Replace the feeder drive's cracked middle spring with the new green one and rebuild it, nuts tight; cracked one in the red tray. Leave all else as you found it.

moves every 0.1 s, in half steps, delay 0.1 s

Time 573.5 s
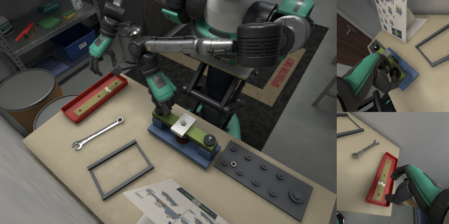C553 R431646419500600500425500434054t515512625i524581625m507581625r490540566l478539560e454604521 L490646364500600500440500580007t517469606i518439608m507457575r490460566l478461559e550575355

L499500498500512500500t501499499i501503498
L499500498500548500500t501494497i502508496m500500497r500500498l501500499
L498500496500588500500t501489495i502512494r500500497l501500497e546472476
L499498498500612500500t501487494i502513493m500500497
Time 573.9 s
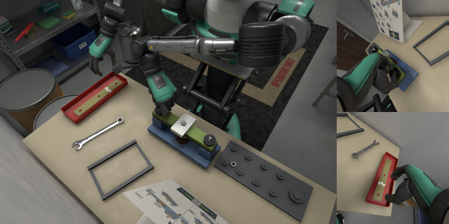C553 R431646419500600500425500434054t515512625i524581625m507581625r490540566l478539560e454604521 L490646364500600500453500588005t518469606i518440608m507457574r490460566l479461559e551574353

L499498498500616500500t502487494i503514493m500500497r500500497
L498500496502616499500t502486493m500500497r500500497l500500498e588486456
L496500497502616499500m500500497l501500498
L495498498500616500500m500500497r500500497l500499498
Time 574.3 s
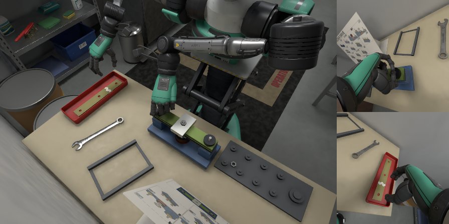C553 R431646419500600500425500434054t515512625i524581625m507581625r490540566l478539560e454604521 L490646363501600501532499595003t516467606i526443608m507457570r490460562l479461556e567569345

L496498500501614502500e597522461
L496496502501604502500t506487493i494511493m500500497r500499497l500500498
L496498502501594502500m500500497l500499498e558510486
L496498502502588499500
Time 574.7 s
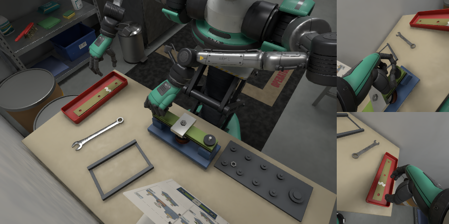C553 R431646419500600500425500434054t515512625i524581625m507581625r490540566l478539560e454604521 L489646363500600500594500535002t516466607i522442608m507456566r490460558l479460553e588573337

L497498499502582499500i502513492m500499498r499499498l500499499
L498498501501578502500
L498498501501580502500e501574479
L498498501500586500500m500499499r500498499l500499499
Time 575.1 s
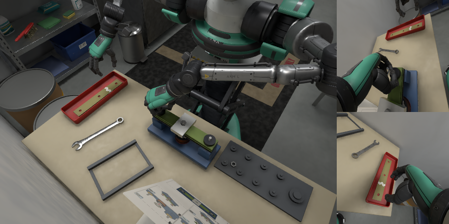C553 R431646419500600500425500434054t515512625i524581625m507581625r490540566l478539560e454604521 L489646363500600500597500477004t520467606i518441608m507456563r490459557l478459552e591582334

L499498503500590500500
L499498503500598500500
L499498503500608500500e423544510
L502500504500616500500
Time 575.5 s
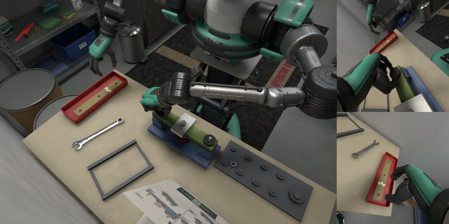C553 R431646419500600500425500434054t515512625i524581625m507581625r490540566l478539560e454605521 L488646363500600500562500422004t520467606i518441608m507455563r490457556l478458551e581595333

L502500504500618500500e400516532
L502500504500618500500
L501498502500614500500e400498550
L501498502499578498500
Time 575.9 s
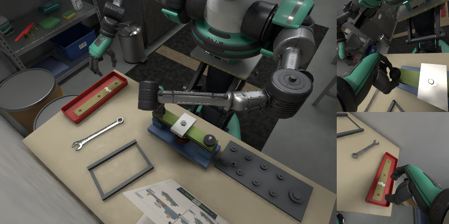C553 R431646419500600500425500434054t515512625i524581625m507581625r490540566l478539560e454604521 L488646364499600500483500401004t520467606i518441608m507455563r490457556l478458551e561598341

L501498502499534498500
hold
Lt499487493
hold
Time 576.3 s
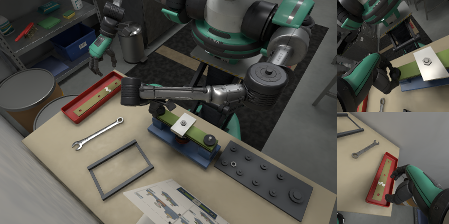C553 R431646419500600500425500434054t515512625i524581625m507581625r490540566l478539560e454604521 L489646364500600501459501409004t521467606i518441608m507455563r490457556l478458551e557598344

L500498500498500501500
Lt499492496i501508496
L500498500498498501500t500499499i500502499
L500498500498494501500t500501500i500499500
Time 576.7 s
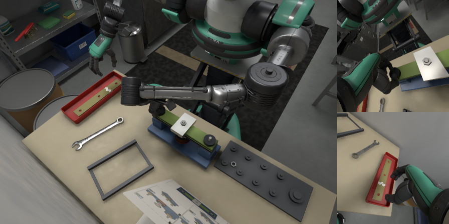C553 R431646419500600500425500434054t515512625i524581625m507581625r490540566l478539560e454604521 L489646364500600500459500409004t520467606i518441608m507455563r490457556l478458551e557598343

L500498500500494500500t501502500i500499500
L500498500500478500500t500503500i500499500
L499500498499438498500i500498499e551498472
L501500497500402500500t499507500i499492499m500501503r500502502l500501502
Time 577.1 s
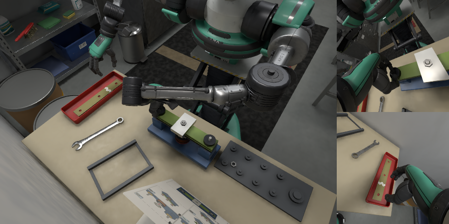C553 R431646419500600500425500434054t515512625i524581625m507581625r490540566l478539560e454604521 L488646364500600500472500404008t520470607i518439608m507455563r490457556l478458551e562598341

L503498496500386500500t498506501m500502507r500501504e601490457
L503498496500382500500t497503500i499495500m500502507r500503505l501502506
L501498497501382502500m500501507r500501506l500501503e597470476
L500498500499388503500m500500505l501502504
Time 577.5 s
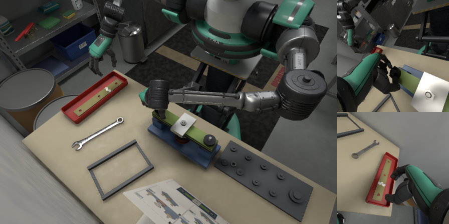C553 R431646419500600500425500434054t515512625i524581625m507581625r490540566l478539560e454604521 L489646363501600499550499413016t518475607i517431608m507457569r490459560l478460555e582594333

L502498499499400503500r500500504l501501503e564438499
L502498499501410502500r500500502l501501503e542422509
L502498499501414502500m500500501r500500502
L503498501500418500500l500500501
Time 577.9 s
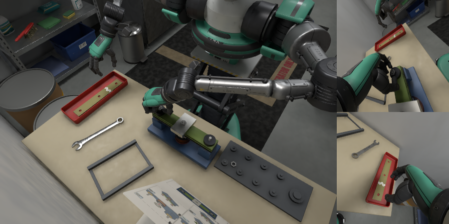C553 R431646419500600500425500434054t515512625i524581625m507581625r490540566l478539560e454604521 L489646363501600499591499459016t517475607i517431608m507457573r490460565l479461558e590584334

L503500501500422500500r500500501l500500501e492452517
L502500499500418500500e486484507
L502500499500406500500
L500498500498396501500
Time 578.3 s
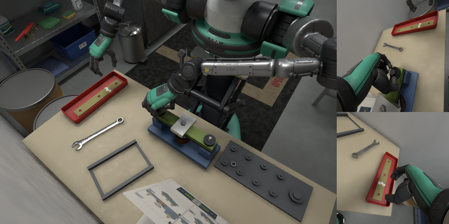C553 R431647419500600500425500434054t515512625i524581625m507581625r490540566l478539560e454605521 L489646363501600500599499516015t517475607i517431608m507457574r490460566l479461559e589574337

L500498500498390501500
L501498502500386500500
L502498504499382498500e398490542
L502500504499382498500
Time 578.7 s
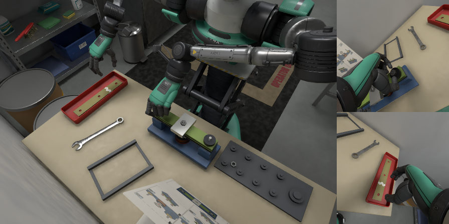C553 R431646419500600500425500434054t515512625i524581625m507581625r490540566l478539560e454604521 L490646363499600501551499586015t517475607i517431608m507457574r490460566l479461560e570571343

L502500504499382498500e405502552
L503502505499384498500e416508551
L501500506499384498500
L501500506501400497500e445526533
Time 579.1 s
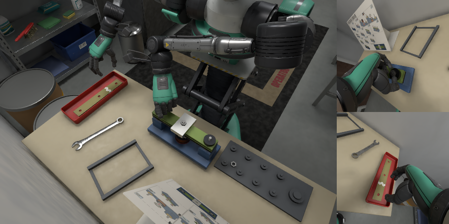C553 R431646419500600500425500434054t515512625i524581625m507581625r490540566l478539560e454604521 L490646363499600500470500595015t517475607i517431608m507457574r490460566l479461560e553573353

L502500504501442497500
hold
hold
hold
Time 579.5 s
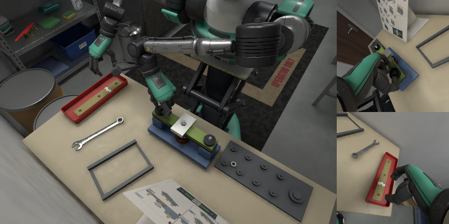C553 R431646419500600500425500434054t515512625i524581625m507581625r490540566l478539560e454604521 L490646364500600500438500578015t517475607i517431608m507457574r490460566l479461560e549575355

Lt501496500i501504500
L498500501500504500500t501495500i501505500
hold
L501498502500504500500i500505500
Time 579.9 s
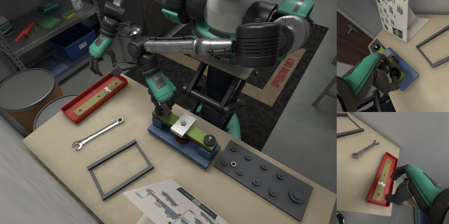C553 R431646419500600500425500434054t515512625i524581625m507581625r490540566l478539560e454604521 L490646364500600500439500580010t518471607i518435608m507457574r490460566l479461560e549575355

Li500505500
L502498499500502500500t499499500i500505500
L499500498500502500500t499497500i500500499
L499500498500512500500t500498500i500501500
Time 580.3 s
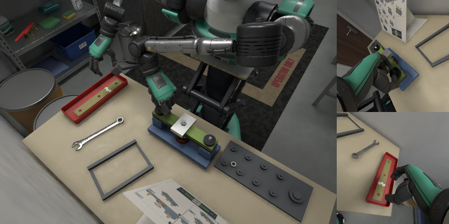C553 R431646419500600500425500434054t515512625i524581625m507581625r490540566l478539560e454604521 L490646364500600500441500581006t518470607i518439608m507457574r490460566l479461560e550575355

L499500498500550500500t501496497i501506497m500500499r500500499l500500499
L501500497500590500500t501491495i502511495m500500497r500500497l501500497
L501500497502610499500t501487493i503514492e567470464
L498498496502614499500m500500497r500500497l501499497
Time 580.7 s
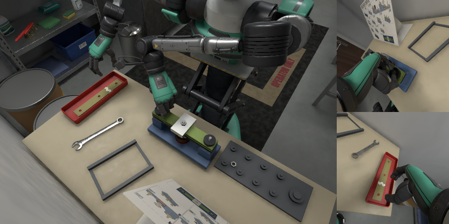C553 R431646419500600500425500434054t515512625i524581625m507581625r490540566l478539560e454604521 L490646363500600500481500598005t517468606i518440608m507457572r490460564l479461558e558571350

L498498496500616500500t502486493i503514492m500500497r500500497l501500497e588486456
L497498499501616502500i502514493m500500497l500500498
L497498499503616501500m500500497r500500497l500500498e601510457
L497498499502614499500m500500497r500500497l500500498
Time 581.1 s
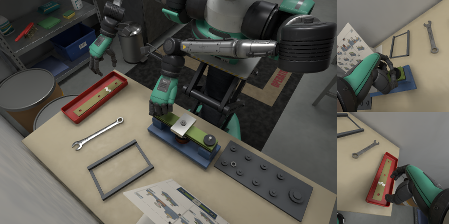C553 R431646419500600500425500434054t515512625i524581625m507581625r490540566l478539560e454604521 L490646363500600500560500580004t516468606i523441608m507457569r490460561l479461555e577570341

L496498502500604500500e575518476
L496500502501594502500t504486492i496513491m500500497r500499498l500499498e556510487
L497500504501588502500
L496498502501584502500
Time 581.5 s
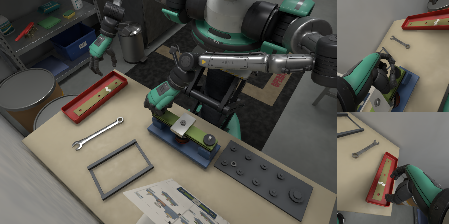C553 R431646419500600500425500434054t515512625i524581625m507581625r490540566l478539560e454605521 L489646362501600500598499519002t516467606i527443608m507457565r490460558l479460552e590574337

L495498504501580502500t506487493i493513491m500499498r499499499l500499499
L497498504501580502500e500572480
L497498504500584500500
L499498503500588500500t505487492i499514491m500499500r500499499l500499499
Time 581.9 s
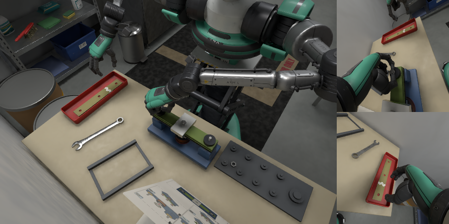C553 R431646419500600500425500434054t515512625i524581625m507581625r490540566l478539560e454604521 L489646363501600500593499462003t517467607i520441608m507456563r490459557l478459551e590586333

L499500503500598500500i501513492m500499500
L500500504502610499500e425546509
L503498505502616499500i498514491r500499499
L502498504501616502500
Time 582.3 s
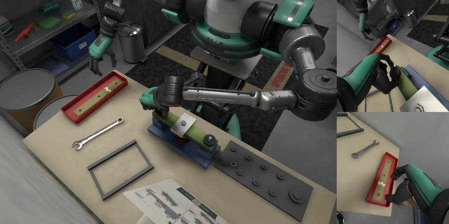C553 R431646419500600500425500434054t515512625i524581625m507581625r490540566l478539560e454604521 L488646363501600500544499410004t520467606i520441608m507455563r490458556l478458551e576597335

L502498504501616502500t502487493i501513493e395508541
L502498504500614500500
L503496501499580498500
L503496501
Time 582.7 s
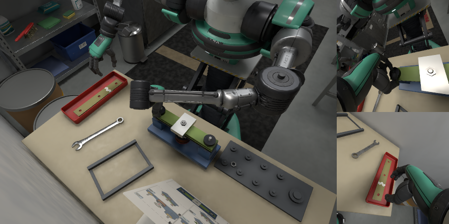C553 R431646419500600500425500434054t515512625i524581625m507581625r490540566l478539560e454604521 L488646364500600501465500406004t521467606i519441608m507455563r490457556l478458550e557598343

L502496499498506501500
hold
Lt500489495i501511494
Lt500495498i500505498
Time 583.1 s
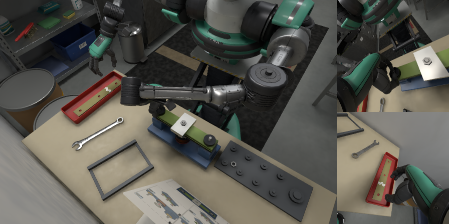C553 R431646419500600500425500434054t515512625i524581625m507581625r490540566l478539560e454604521 L488646364500600500459500409004t521467606i519441608m507455563r490457556l478458550e557598343

L502496499498496501500t500501500i501500500
L500498500500494500500i501499500
L500500500500492500500t501502499i501498499
L500500500500458500500t501502500i500498499e533496480
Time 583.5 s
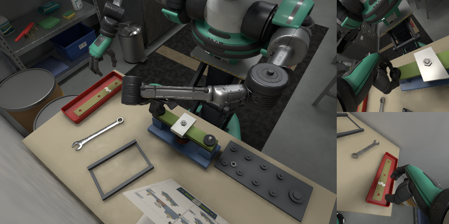C553 R431646419500600500425500434054t515512625i524581625m507581625r490540566l478539560e454604521 L488646364500600500462500408007t521469607i519439609m507455563r490457556l478458550e558598343

L501500497498416501500t500505501i499496499m500500501r500500501
L503498496500390500500t497508501i498493500m500501505r500501502l500501501e594492456
L503498496500384500500t497505500m500502507r500502506l501502505
L501498497501382502500t497501499m500502508r500501504l501503505e599476471
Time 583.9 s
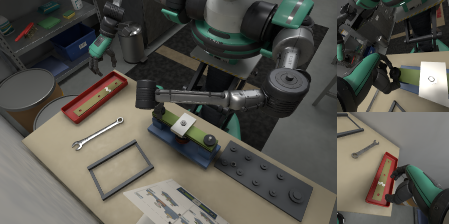C553 R431646419501600500425500434054t515512625i524581625m507581625r490540566l478539560e454604521 L488646363500600499510499400014t521474607i518435608m507455564r490458556l478458551e569597337

L501500497501384502500m500500506r500501506l501502506
L502498499501392502500r500501505e576446493
L502498499501404502500t499500500m500499502l500500503e551428505
L502498499501414502500t499500500r500500502
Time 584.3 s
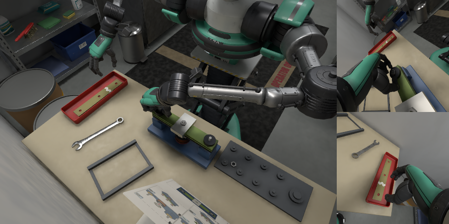C553 R431646419500600500425500434054t515512625i524581625m507581625r490540566l478539560e454604521 L489646363501600499579498439016t518475607i517431608m507456573r490459563l479461557e587590333

L503498501501418502500r500500501l500500502
L503500501500420500500r500500501
L501500502500420500500e489472510
L500500500500412500500e477514498
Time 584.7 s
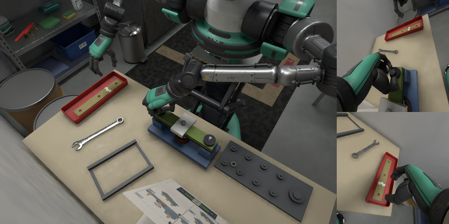C553 R431646419500600500425500434054t515512625i524581625m507581625r490540566l478539560e454604521 L489646363501600500600499494016t517475607i517431608m507456574r490460566l478461559e591576336

L500498500500402500500
L500496500498394501500
L501498502497388499500
L502500504497384499500e399490535
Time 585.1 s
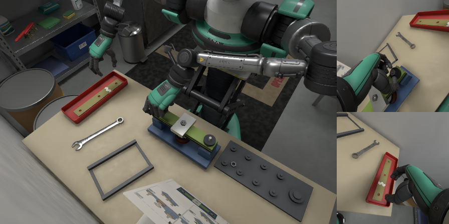C553 R431646419500600500425500434054t515512625i524581625m507581625r490540566l478539560e454605521 L489646363500600501581499558016t517475607i517431608m507456574r490460566l478461560e583576337

L502500504499382498500e396496542
L502500504499382498500e403496548
L502500504499382498500e408504553
L502500504499382498500e421512548
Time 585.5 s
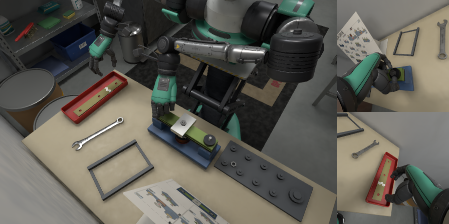C553 R431646419500600500425500434054t515512625i524581625m507581625r490540566l478539560e454604521 L490646363499600501501499600016t517475607i517431608m507456574r490460566l478461560e559575348

L503500505501386497500e434502551
L503500505501422497500e456488543
L500498504499466498500
L501498502500492500500
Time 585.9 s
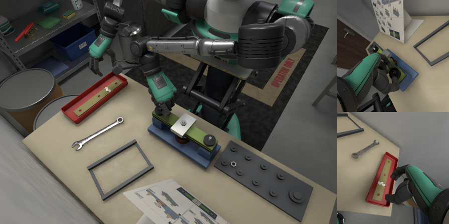C553 R431647419500600500425500434054t515512625i524581625m507581625r490540566l478539560e454604521 L490646364500600500441500581016t517475607i517431608m507456574r490460566l478461560e550574355

hold
Lt500498500i500502500
L500500500500502500500t501495500i501505500
Li501505500
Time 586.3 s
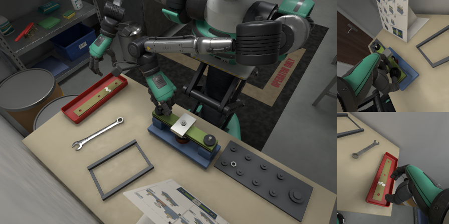C553 R431646419500600500425500434054t515512625i524581625m507581625r490540566l478539560e454604521 L490646364500600500438500579015t517474607i517432608m507456574r490460566l478461560e549574355

L500498500500504500500t500496500i500505500
Li500505500
L502500499500504500500i501505500
Lt500498500i500503500
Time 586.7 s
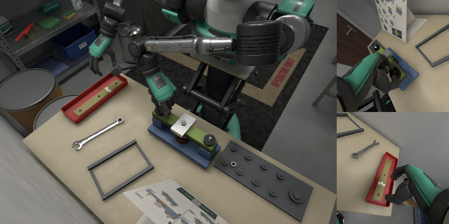C553 R431646419500600500425500434054t515512625i524581625m507581625r490540566l478539560e454604521 L490646364500600500440500580008t518470607i518438608m507456574r490460566l478461560e549574355

L500500500500502500500t500498498i500504498l500500499
L500500500500506500500t501493496i502508495m500500497r500500497l501499498
L499500498500540500500t501488493i502512492l501500497
L498498496502582499500m500500497r500500497l501499497
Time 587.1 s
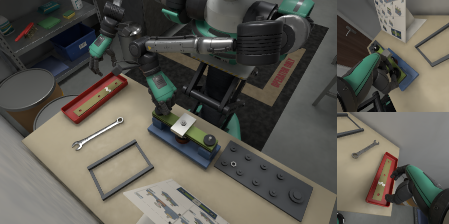C553 R431646419500600500425500434054t515512625i524581625m507581625r490540566l478539560e454604521 L490646364500600500444500583005t518468606i518440608m507456572r490460565l479461558e551573354

L498498496502608499500t502487494i503514493m500500497r500500497e561468469
L498498496500616500500m500500497r500500497l501500498
L498498496500616500500m500500497r500500497l500500498
L496498497501616502500i500514492m500500497r500500497l500500498e594496456
